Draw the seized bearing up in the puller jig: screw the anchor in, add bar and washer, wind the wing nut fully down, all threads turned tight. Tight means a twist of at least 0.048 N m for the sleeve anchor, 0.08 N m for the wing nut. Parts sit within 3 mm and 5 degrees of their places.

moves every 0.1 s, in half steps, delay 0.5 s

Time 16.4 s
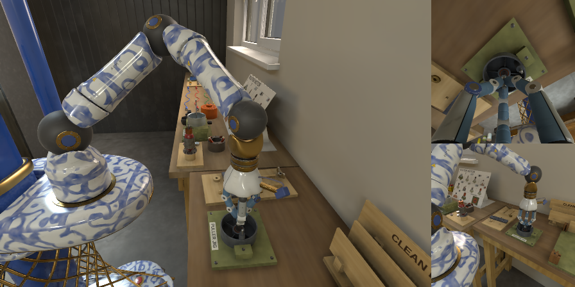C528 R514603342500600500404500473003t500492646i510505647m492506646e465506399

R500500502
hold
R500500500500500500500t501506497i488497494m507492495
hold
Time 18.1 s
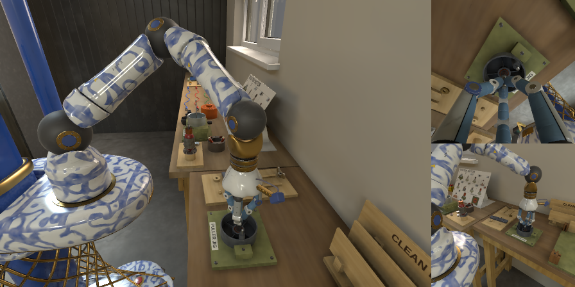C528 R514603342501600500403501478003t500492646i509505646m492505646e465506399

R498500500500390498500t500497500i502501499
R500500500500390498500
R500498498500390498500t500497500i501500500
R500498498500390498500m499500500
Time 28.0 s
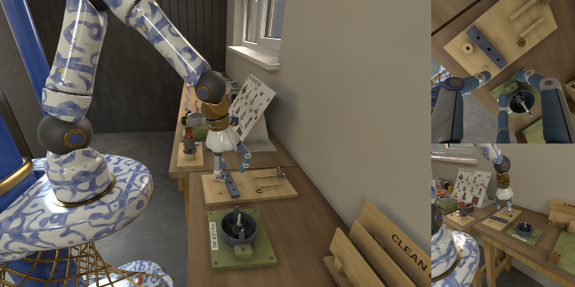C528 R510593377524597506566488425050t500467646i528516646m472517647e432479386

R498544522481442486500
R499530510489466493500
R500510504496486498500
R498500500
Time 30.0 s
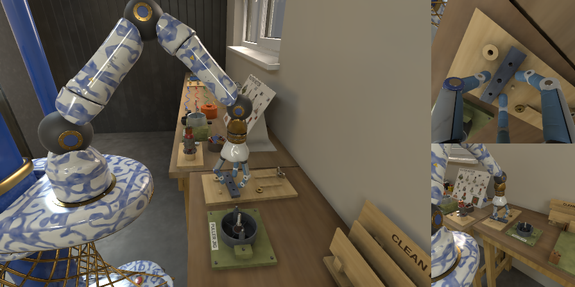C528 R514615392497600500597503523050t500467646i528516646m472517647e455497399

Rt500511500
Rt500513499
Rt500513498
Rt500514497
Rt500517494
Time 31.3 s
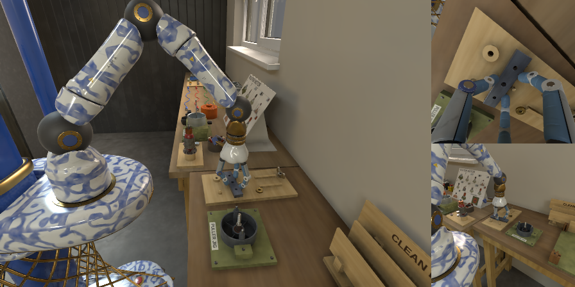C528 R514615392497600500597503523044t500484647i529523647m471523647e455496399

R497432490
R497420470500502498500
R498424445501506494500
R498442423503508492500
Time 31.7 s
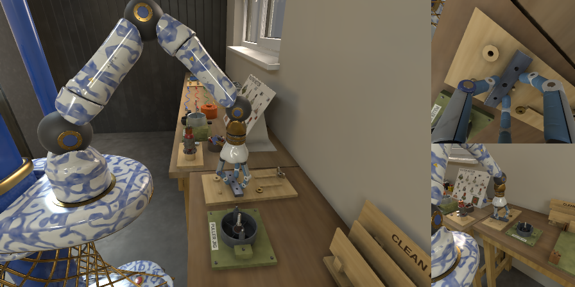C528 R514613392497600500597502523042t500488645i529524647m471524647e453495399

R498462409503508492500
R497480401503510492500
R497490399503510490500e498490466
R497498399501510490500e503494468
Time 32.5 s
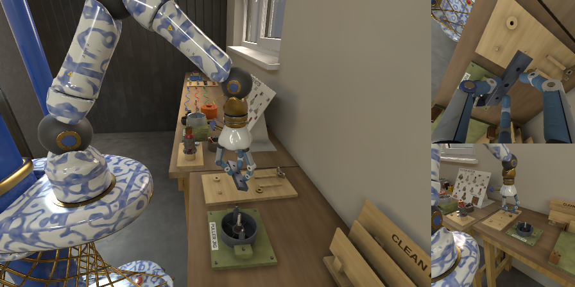C528 R513592369505600502599495515042t500489644i529524647m471524647e443484383

R499510468
R500506486
R499502494
hold
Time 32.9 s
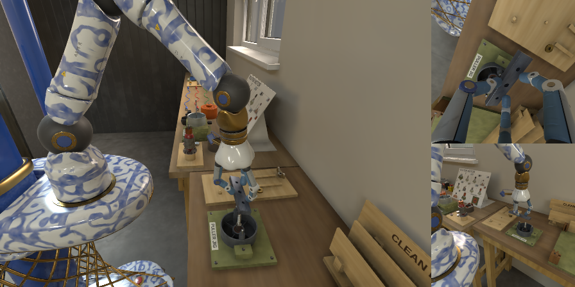C528 R513593348510599503599489510042t500489644i529524647m471524647e446484376

R500498500
R500498500500500498500
R498500498501500490500
R494502495500500480500
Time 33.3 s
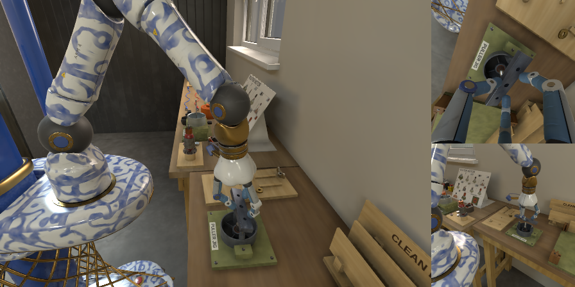C528 R513595342511599503599488509042t500489644i529524647m471524647e448484374

R492502497501502474500
R492502501501502474500
R494504501503502476500
R494508499502500478500
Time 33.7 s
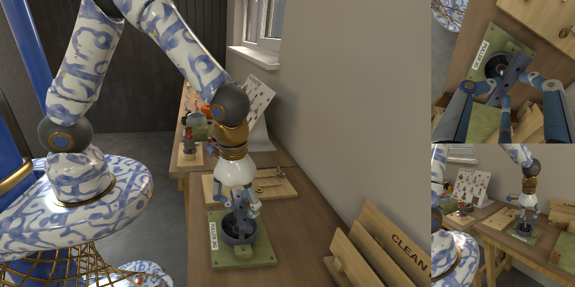C528 R513596342513599503599487509042t500489644i529524647m471524647e447484374

R496508498500500484500
R496508498
R498508500500500498500
R500510500
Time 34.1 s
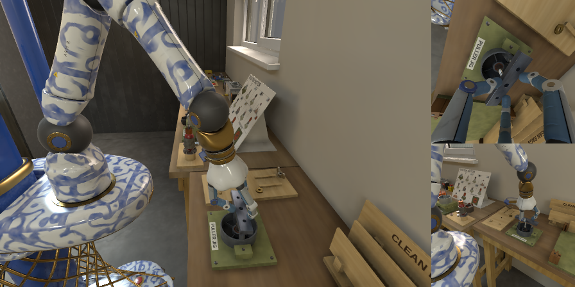C528 R512597342530595503595470508042t500489644i529524647m471524648e440480369

R500510500
R500510502
R500510500
R500510500
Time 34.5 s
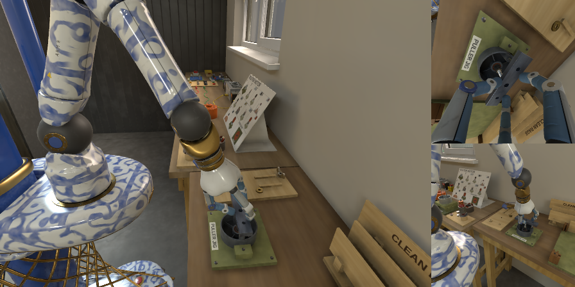C528 R511599341538592503592462508042t500489644i529524647m471524648e439480366

R500510500
R500508500
R500508500
R500506500
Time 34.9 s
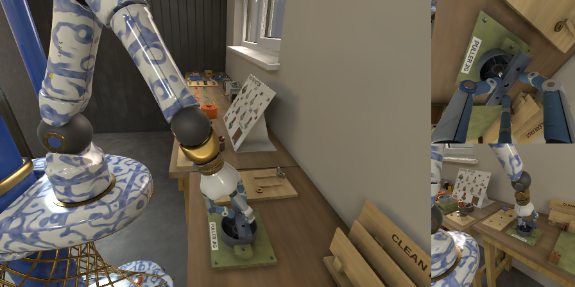C528 R511601341538592503592462508042t500489644i529524647m471524648e441481365

R500504500
R500502500
hold
hold
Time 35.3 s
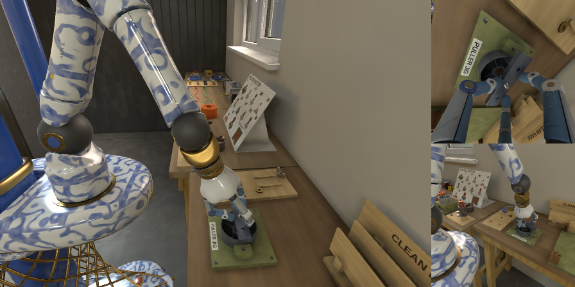C528 R511604341538592503592462507042t500489644i529524647m471524648e443481365

R500498500
hold
hold
hold
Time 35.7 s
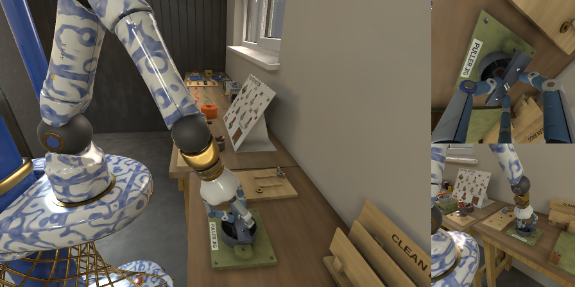C528 R511605341538592503592461507042t500489644i529524647m471525647e443482364

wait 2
R504500500t500495502i499495499m501496499
R508500501t500499501i500499500m500499500
R512500501t500500499i501501500m499501500
R512500501t500502499i502502500m498503500
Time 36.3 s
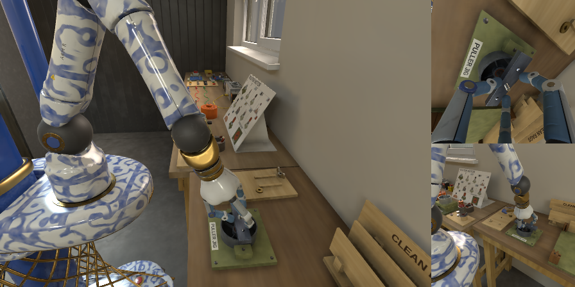C528 R511605341538592503592462508042t500489644i529524647m471524647e443481364

R514498502t500501498i503503500m497503500
R512492501t500501499i503502500m497502500
R510476501t500495499i504501500m495501500
R510460505498498498500t500488500i503497500m497497500
R515448532494484497500t500487500i501495500m499495500
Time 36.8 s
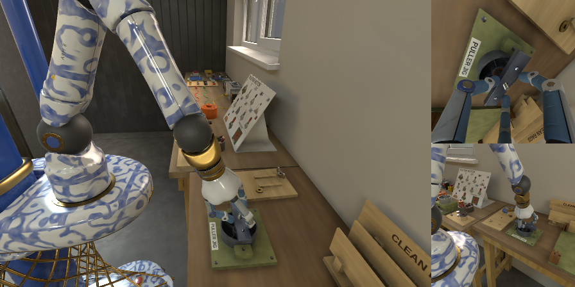C528 R512604341538592503592462507046t500484645i530524647m470524647e444482365

R522450561488470497500t500489501i499495500m502494500
R531464586482454496500t500496500i497496499m504495499
R539482601477444493500t500500501i496496499m504496499
R543496607475438493500i496496499m504496499
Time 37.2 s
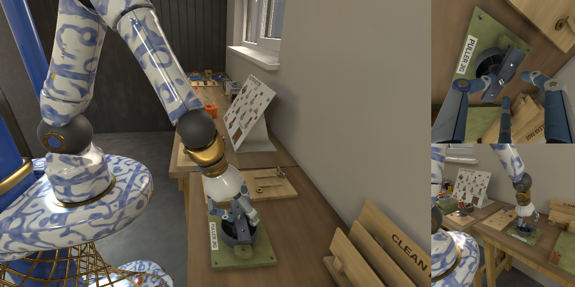C528 R514600342539592503592461508056t500476645i534525647m466525647e441481366

R541504607475436493500i496497500
R539520601475440493500
R534534590479448492500
R523544563485464494500
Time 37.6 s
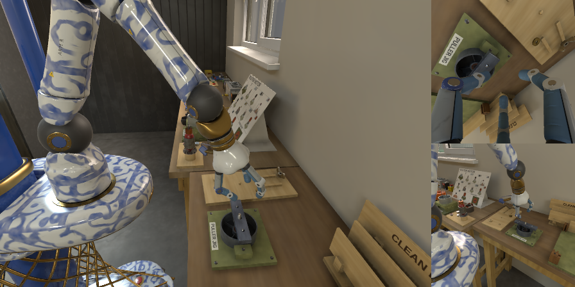C528 R521592358540591504583462540056t500466646i532519647m469519647e437479372

R511546531490478497500
R505530511496488498500
hold
hold
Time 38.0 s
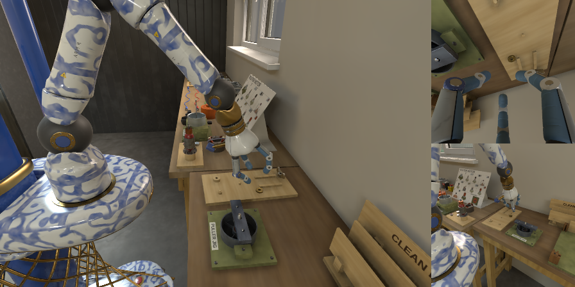C528 R530596380542591505556470577051t500467647i529517647m471517646e443483379

hold
R508508499499498510500t500504499i498499500m502499500e514512522
R516516500494494519500t500509499i493496500m507496500e530526535
R522520502491490527500t500511500i491495500m510495501e540534537
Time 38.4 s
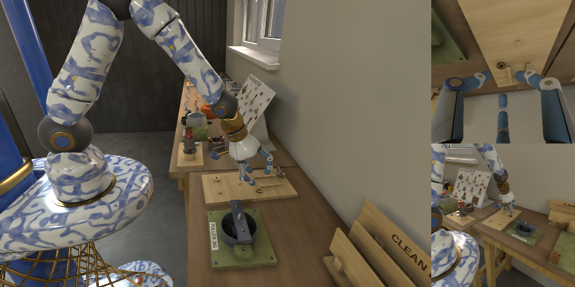C528 R531602384543590506547473584050t500467647i528516647m471516646e448485380

R518520500491488529500t500503499i496498499m503498499e545540529
R516520500493488531500t500510497i487492495m512493495e548544523
R514520502493488531500t500502500i497498500m503498500e548546517
R512524499495488530500t500506498i493496497m508496497e551550514
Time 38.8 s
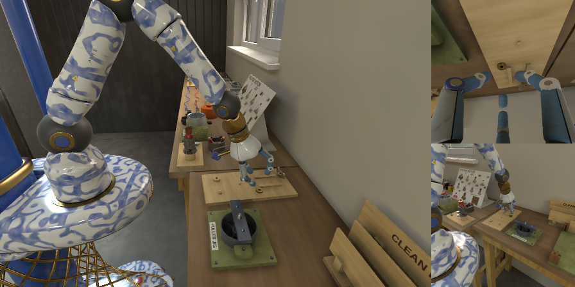C528 R533604384536593505547477585045t500471646i526515647m473515646e451488384

R508528499495490528500t500498502i503502503m497502503e547550509
R504526500496494518500t500502499i497498499m502499499
R502522500499496508500t500508497i490494495m510494495
R500512500t500498501i502501501m498501501
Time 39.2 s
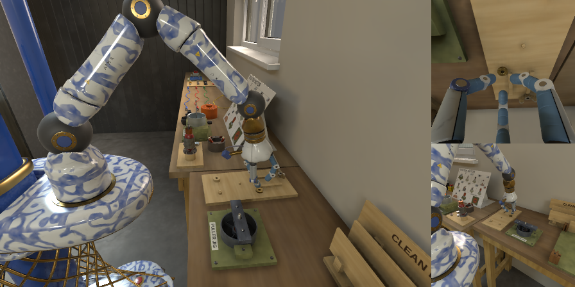C528 R536609384514599502542492590022t500481645i516509644m483510644e461497389

R500504500t500496502
hold
hold
R498500500t500502501i498499501m501499501
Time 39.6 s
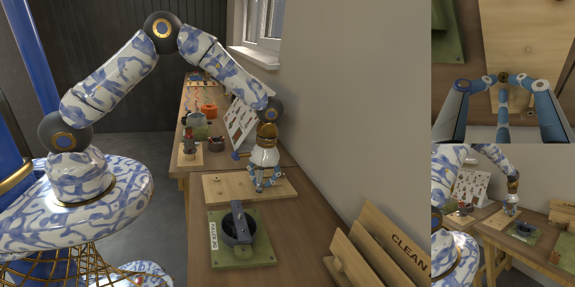C528 R536614384500600500538500592017t500483644i513507644m486508644e468505390

R496500502t500504500i496498500m503498500
Rt500505500m504498500
Rt500505500i495497500m505497500
Rt500505500i496498500
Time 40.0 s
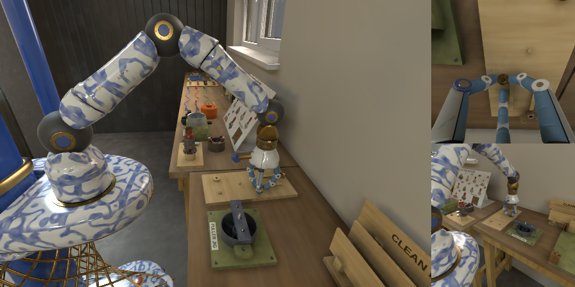C528 R536615384500600500538500593026t500479646i518510646m482511646e468505390

Rt500505500i496498500m504498500
Rt500505500i495497500m505497500
Rt500505500m505497500
Rt500505500i495497500m505497500
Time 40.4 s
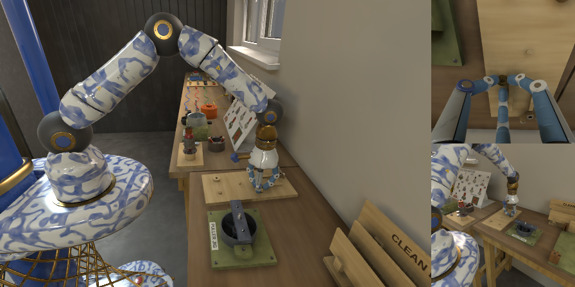C528 R536615384500600500538500593017t500484647i514508647m485509647e468505390

Rt500505500i495497500m505497500
Rt500501499i497498498m503499498
Rt500504497i493496495m507496495
Rt500505497i493496496m506496496
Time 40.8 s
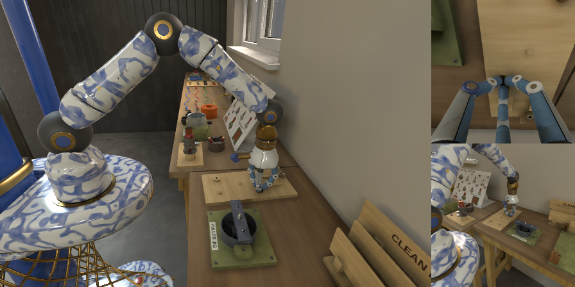C528 R536615384500600500538500593005t500490647i509505647m490506647e468505390

Rt500505499m506497498
Rt500505499
hold
Rt500506497i492495496m507496496
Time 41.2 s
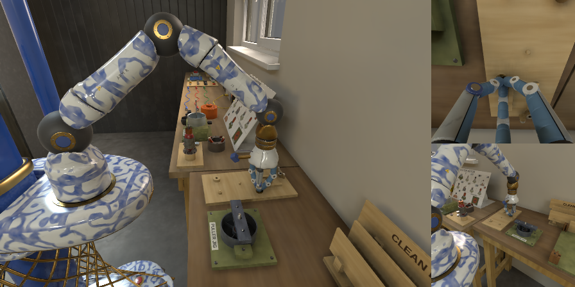C528 R536615384500600500538500593000t500492646i507504647m493504646e468505390

Ri491495495m508495495
hold
R500498500t500501498i497498497m503498497
Rt500492499i506503499m494503499
R500494500t500488500i512506500m489506500
R500492500t500487500i511507500m489506500
Rm492505501
R500498500t500496500i504502500
hold
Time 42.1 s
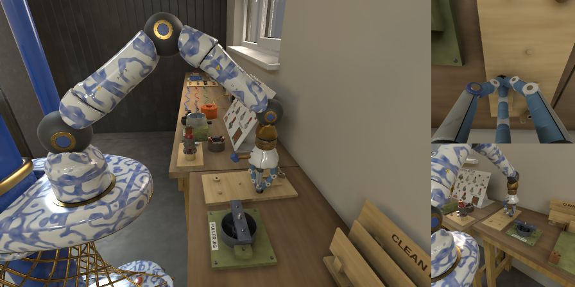C528 R536615384500600500538500593001t500491646i507504646m492504646e468504390

hold
R500502498
R500506496
R500506496
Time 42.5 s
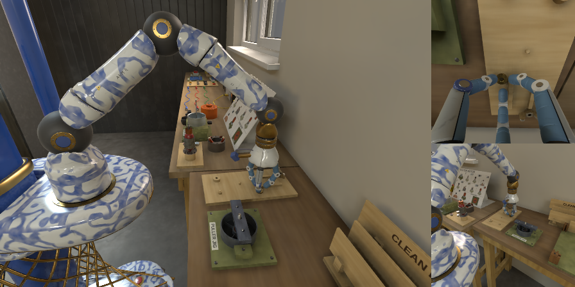C528 R536614384500600500538500593026t500479646i518511646m482511647e468504390

R500504498
hold
hold
hold
Rt500505500i496498500m504497500
